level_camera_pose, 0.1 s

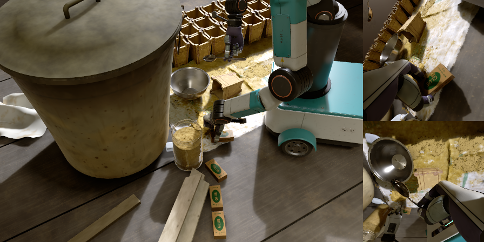R 149 981 1290, -24 31 -92, 17 95 28, 0, tips 15 41 121, 24 53 121, 6 55 122, -8 29 64, -17 31 56. L 85 1165 1021, -13 98 -17, 7 -16 -98, 37, tips 15 -20 122, 24 -72 123, 6 -72 123, -8 -28 65, -16 -31 57. Camera 1204, -3 72 69, 100 4 0
R537745573476531408517595528000t500500500i500500500m500500500r500500500l500500500 L521791505487598483507484402037t500500500i500500500m500500500r500500500l500500500

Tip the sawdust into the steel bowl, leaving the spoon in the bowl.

R536748564473538411523592532000t501511495i498493497m500496498r500500499l500500501 L516790506488596477503477403022t501490498i499505499m500505499r500500498l501500501
